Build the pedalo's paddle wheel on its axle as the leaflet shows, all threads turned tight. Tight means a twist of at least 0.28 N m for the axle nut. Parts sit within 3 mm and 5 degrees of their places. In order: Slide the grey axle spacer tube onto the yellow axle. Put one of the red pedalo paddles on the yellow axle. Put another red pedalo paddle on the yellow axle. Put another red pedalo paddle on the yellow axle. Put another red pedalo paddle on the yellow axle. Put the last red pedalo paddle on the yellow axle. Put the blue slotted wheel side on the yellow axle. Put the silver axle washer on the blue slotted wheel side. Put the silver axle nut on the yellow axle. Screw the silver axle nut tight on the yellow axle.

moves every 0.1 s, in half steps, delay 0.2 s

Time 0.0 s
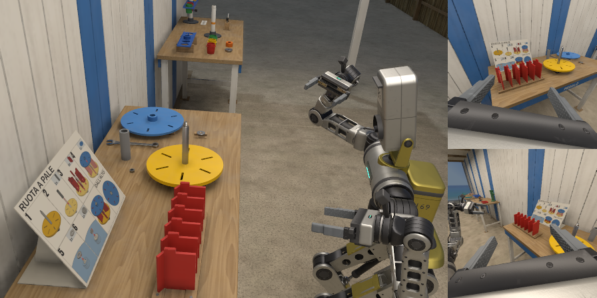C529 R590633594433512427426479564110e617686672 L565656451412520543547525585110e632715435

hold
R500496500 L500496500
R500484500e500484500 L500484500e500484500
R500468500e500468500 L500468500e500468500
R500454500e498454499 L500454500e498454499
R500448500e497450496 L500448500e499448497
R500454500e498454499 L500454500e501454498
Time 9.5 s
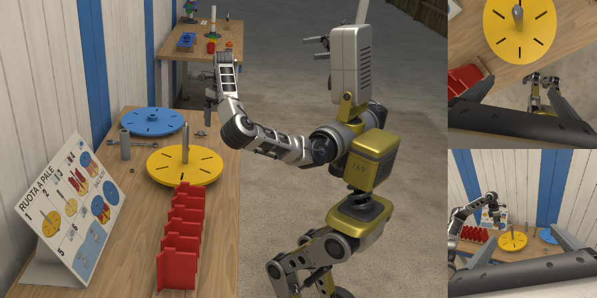C529 R588608654402512482480479596110e657661701 L503658589500600500573500568110e511634527

L502500497 B506500489
R497498496 L500500496 B503500501
B504500513
B509500524
L498500499 B515501534
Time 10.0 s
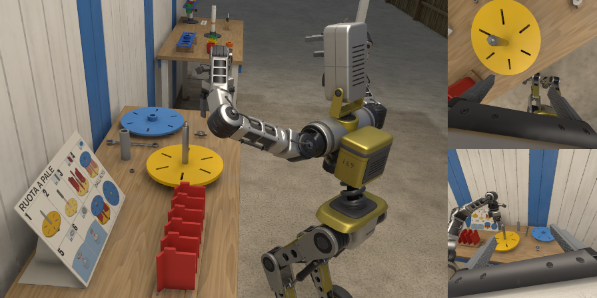C529 R588608659402512487485478596110e658661703 L500658599500600500576500564110e507634533

B520501544
L498502499 B524501553
B527501561
B530502568
R498502499 L498500499 B532502573
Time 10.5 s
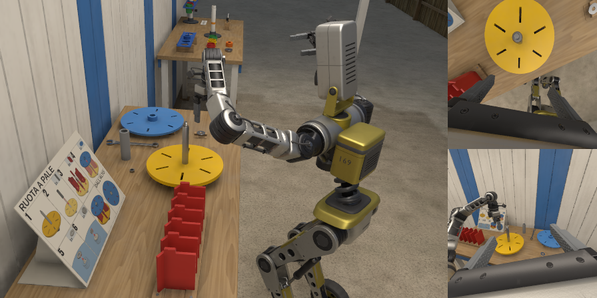C529 R567608660406512470468479592110e628661715 L491658584500600500563500577110e510634522

B533502577
R498500499 B533503579
L501500498 B534503579
B534503578
B532502575
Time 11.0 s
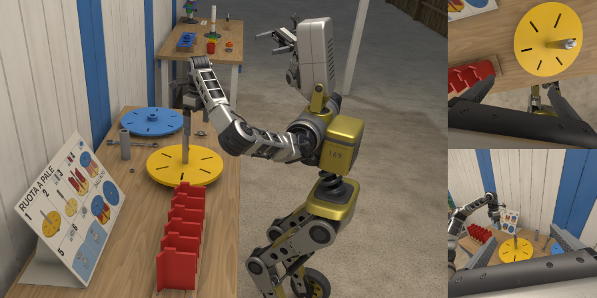C529 R537608654417512446445479581110e577661723 L483658561500600500541500591110e518634504

B530502570
B528502564
B525501558
L499500502 B521501549
R503500502 B517501539
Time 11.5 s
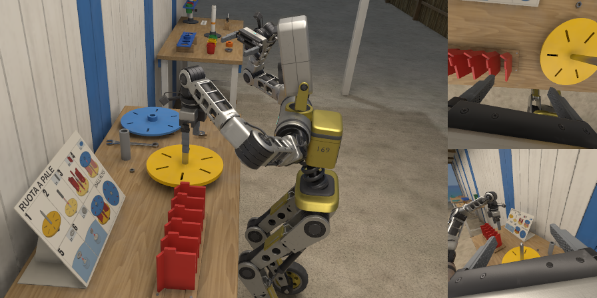C529 R506608638435513425424479562110e531661718 L481658534500600500514500599110e530635491

B512500529
B507500518
B503500508
L499500502
L499500502
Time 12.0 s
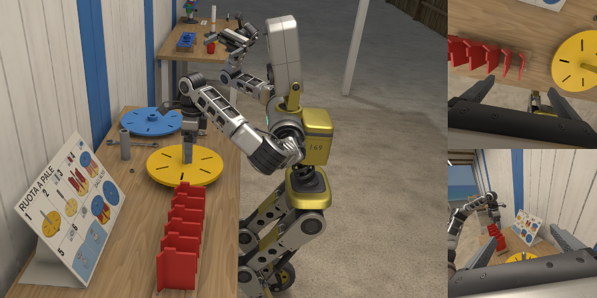C529 R498608632443512419419479554110e514661713 L483658526500600500504500600110e535634487

R501500503
hold
hold
hold
R480514498502504497460 L500522500500500500460
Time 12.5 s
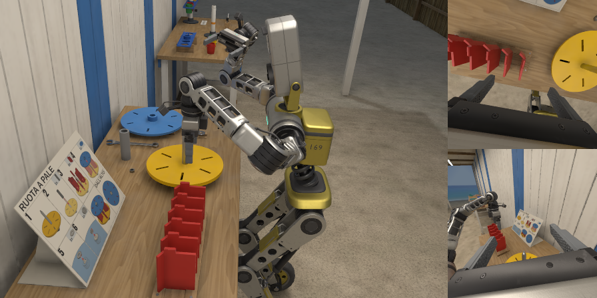C529 R498608632443512419419478554110e514661713 L483658526500600500504500600110e535634487

R459530496503510490460 L500546500500500500460
R433548493506516485460 L498568499500500500460
R415562492506520481488 L498578499500500500460
R402572491507522479500 L498576499500500500460
R396576490508524477500 L498566499
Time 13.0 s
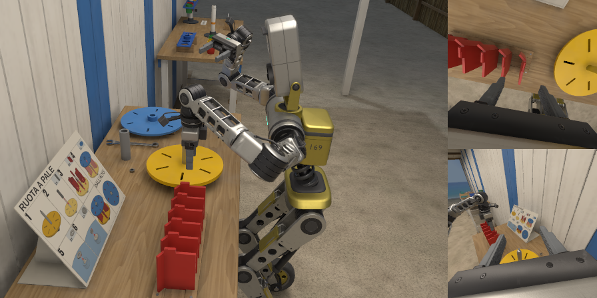C529 R482619630435523428424486564068e514665712 L482673526500600500505500600030e536640484

R396578490509524475500 L500548500
R396580490509524475500 L500532500
R395580492508524477500 L500516500
R395578492508526477500
R396578493509526475500
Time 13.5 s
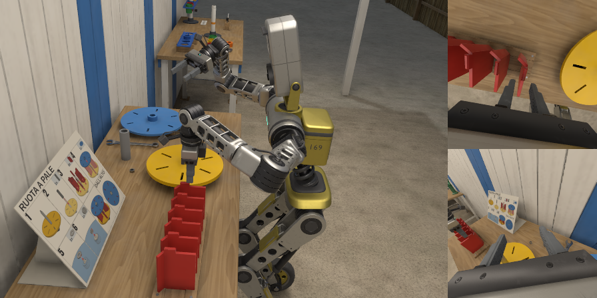C529 R454641628429544445438496578068e508669706 L482683526500600500505500600030e537646482

R397578491511526476500
R397578491511526476500
R397576491508524477500
R400576490508524477500
R405576491507524479500
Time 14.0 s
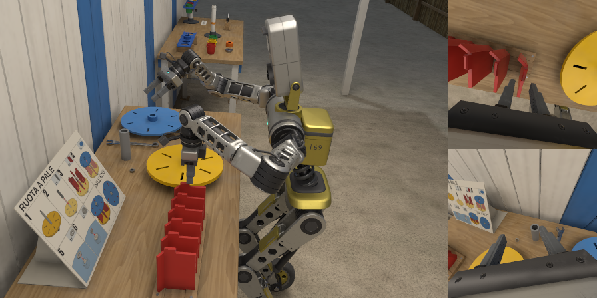C529 R429660625430562465455500589068e500669692 L482683526500600500505500600030e537646482

R422578493507520483500
R443580496504514489500
R467574498502508492500
R485564498502504497500
R494548499
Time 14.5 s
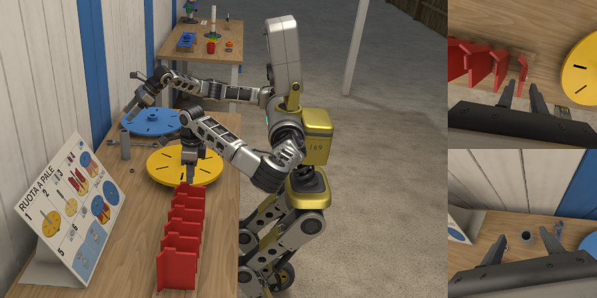C529 R410683624436574479469500595068e495671679 L482682526500600500505500600030e537646482

R498534499
R500516500
hold
hold
hold
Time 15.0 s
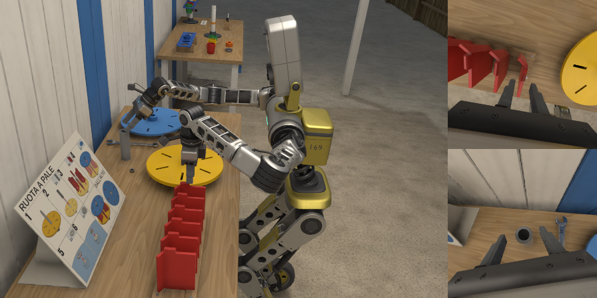C529 R410689624436574480470500595068e495675679 L482682526500600500505500600030e537646482

hold
R490522497
R482546495500502500500
R477564492
R479564493
R485552494
R490536497
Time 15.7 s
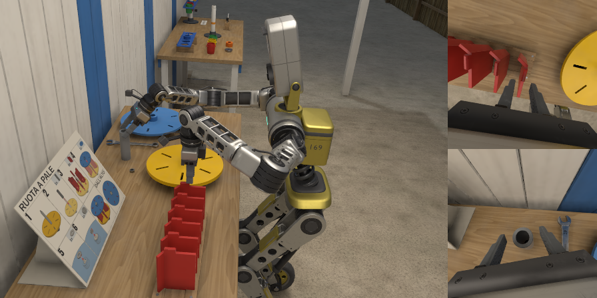C529 R406699622436574480470500596068e495679676 L482683526500600500505500600030e537646482

R494518499
R498506499
hold
R501498498498500499460
R500500500498500499460
